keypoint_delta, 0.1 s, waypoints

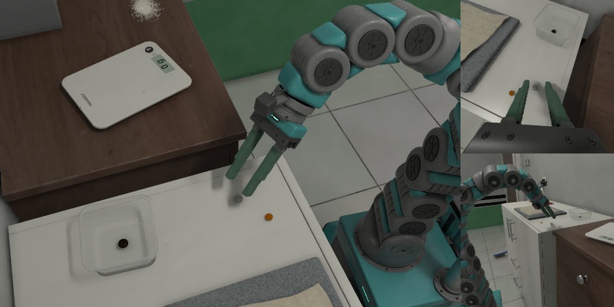R 21 693 499, -50 77 -39, -62 0 78, 33. Camera 1566, 0 78 63, 100 0 0

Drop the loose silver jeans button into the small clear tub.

R498516496500499500500499500
